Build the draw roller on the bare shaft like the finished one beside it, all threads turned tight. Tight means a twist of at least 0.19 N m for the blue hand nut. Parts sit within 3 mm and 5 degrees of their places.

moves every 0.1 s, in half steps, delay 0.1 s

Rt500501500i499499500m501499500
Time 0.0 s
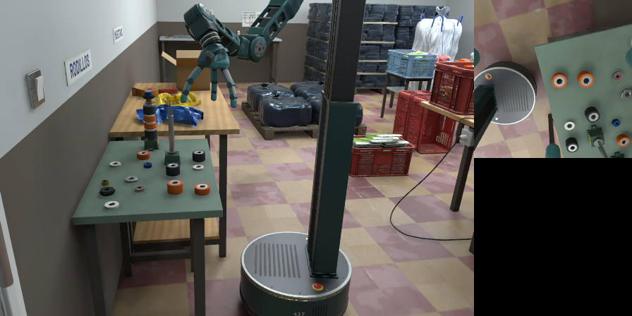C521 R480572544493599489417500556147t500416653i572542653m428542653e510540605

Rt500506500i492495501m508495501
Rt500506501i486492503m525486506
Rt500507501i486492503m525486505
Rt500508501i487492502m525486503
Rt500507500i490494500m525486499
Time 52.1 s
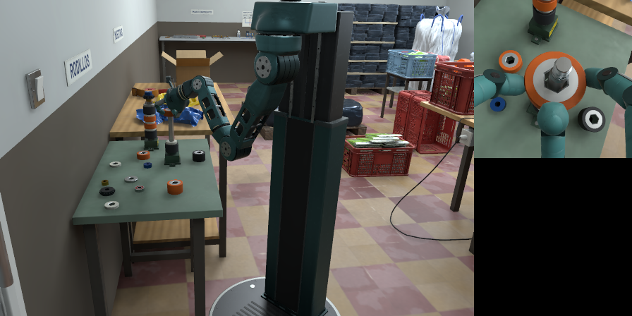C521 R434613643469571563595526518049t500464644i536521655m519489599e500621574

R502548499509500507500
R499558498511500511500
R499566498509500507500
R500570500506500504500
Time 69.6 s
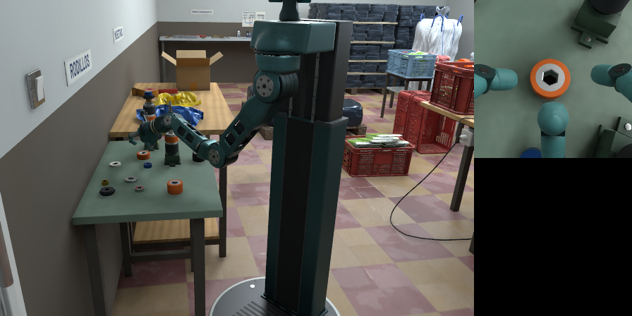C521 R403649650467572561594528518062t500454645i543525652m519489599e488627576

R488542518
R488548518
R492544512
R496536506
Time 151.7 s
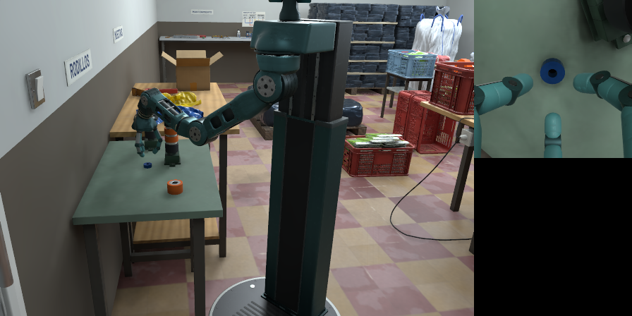C521 R409648631500600500567500425046t500469653i528516652m473516653e471610582

hold
hold
R503518501
R502536499
R500544500
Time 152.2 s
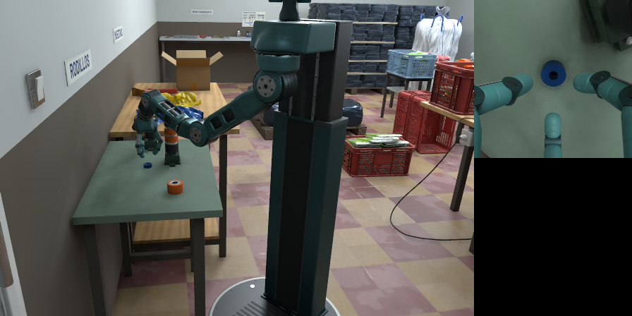C521 R409650632500600500566500425046t500469653i528516652m473516653e472611582

R500544500
R502540499
R502532499
R500516500
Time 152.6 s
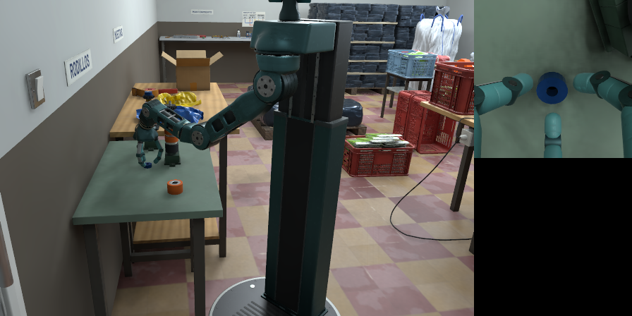C521 R409659632500600500566500425046t500469653i528516652m473516653e473613581

hold
hold
Rt500503500i498499500m503498500
Rt500505500i496498500m505497500
Rt500505500i496498500
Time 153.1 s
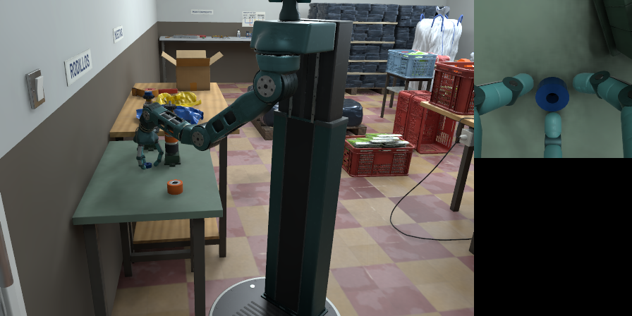C521 R409661632500600500566500425042t500471653i526515652m475514653e474613581

Rt500505500i496498500m505497500
Rt500505500i496498500m505497500
Rt500505500i496498500m505497500
Rt500505500i496498500m505497500
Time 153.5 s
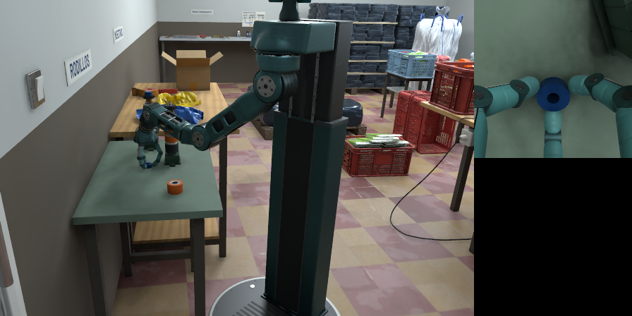C521 R409661632500600500566500425031t500477653i522513653m480512653e474613581

Rt500501500i499499500m503498499
Rt500504498i494497498m507496497
Rt500508496i490494495m511494494
R500498500t500510495i488493494m512493493
R500488500t500509496m512493494
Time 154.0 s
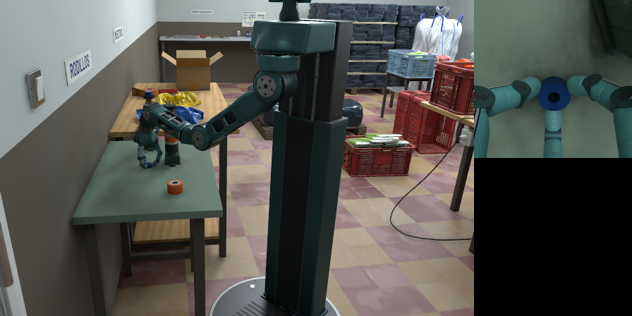C521 R409661632500600500566500425028t500478652i521512652m481511653e474613581

R500476500
R500464500
R500456500t500506498i493496497m508495497
R500458500
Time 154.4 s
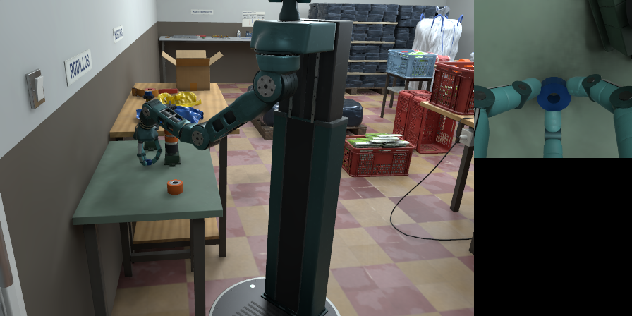C521 R409655632500600500566500425028t500478652i521512652m481511652e473612581

R500470500
R500484500m508495496
hold
hold
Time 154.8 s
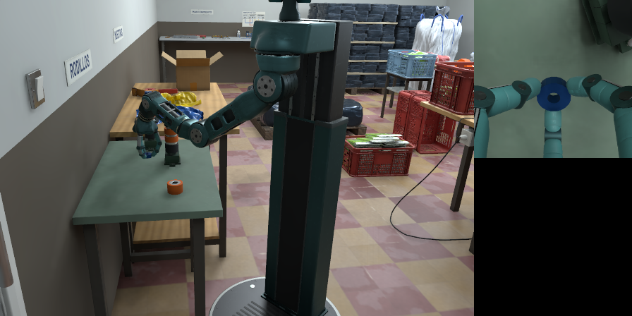C521 R409649632500600500566500425028t500478652i521512652m481511653e472611582

hold
R500496500
R500490500e500492500
R500480500e500480500
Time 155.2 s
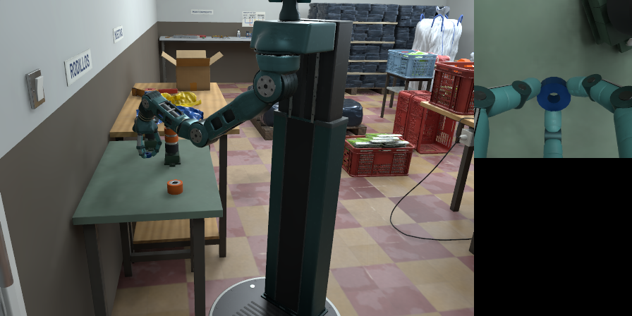C521 R409649632500600500566500425028t500478652i521512652m481511653e472610582

R500470500e500468500
R500460500e500462500
R500452500e498458501
R500450500e498458501
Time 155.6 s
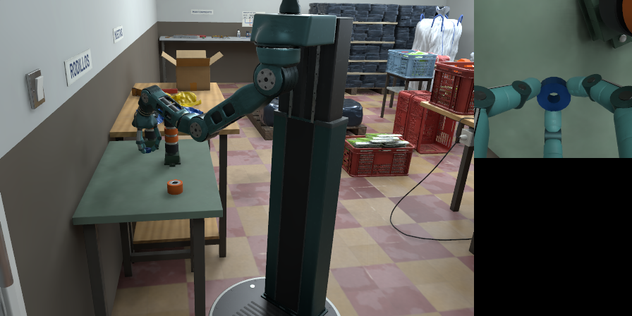C521 R409641632500600500566500425028t500478652i521512652m481511653e472602582

R500456500e500460500
R502460499e500462500
R502464499e502462499
R500462500e502460499
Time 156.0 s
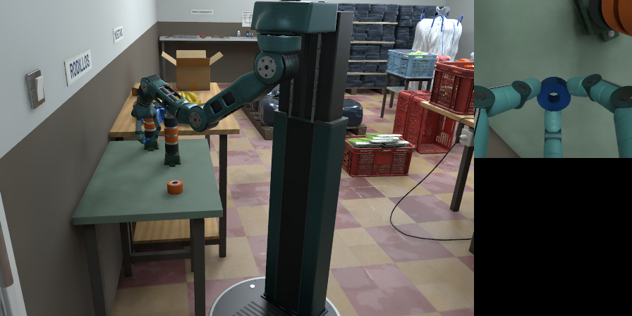C521 R409632632500600500566500425028t500478652i521512652m481511653e472593582

R500460500e500458500
R500456500e500458500
R499458498e500460500
R499462498e500462500
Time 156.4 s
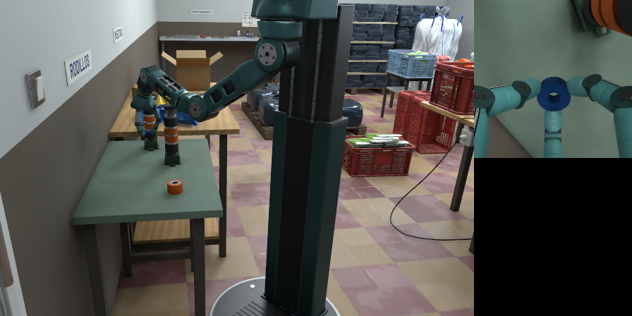C521 R409622632500600500566500425028t500478652i521512652m481511653e471584582

R502464499e502462499
R502460499e502460499
R500458500e500458500
R500458500e500458500
